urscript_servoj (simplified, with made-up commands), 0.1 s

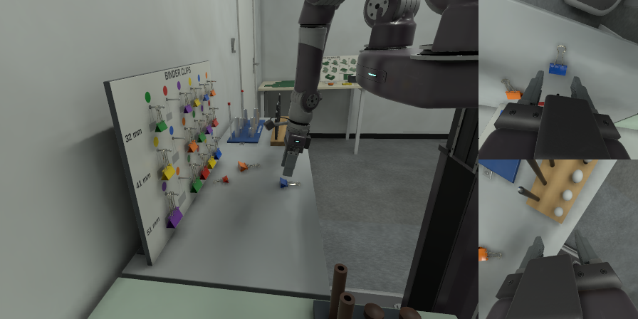R joints 50 10 88 66 15 1 -15, 281 -454 132, 16 -19 -97, -76 -65 0, 63. L joints -54 63 23 88 -95 10 -26, 322 -103 63, 21 2 -98, -10 99 -1, 57. Torso joints 839. Base. Camera 310 678 425, 19 -90 -39, -98 -19 -5
right: servoj([0.8771, 0.1803, 1.5367, 1.1522, 0.2603, 0.0153, -0.2689])
right: rq_move(83)
left: servoj([-0.9418, 1.1053, 0.4067, 1.5304, -1.6538, 0.1813, -0.4506])
left: rq_move(102)
set_torso([0.839])
set_base([0.000, 0.000, 0.0000])

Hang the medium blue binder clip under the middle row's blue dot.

left: servoj([-0.9405, 1.1258, 0.3946, 1.5213, -1.6437, 0.1811, -0.4572])
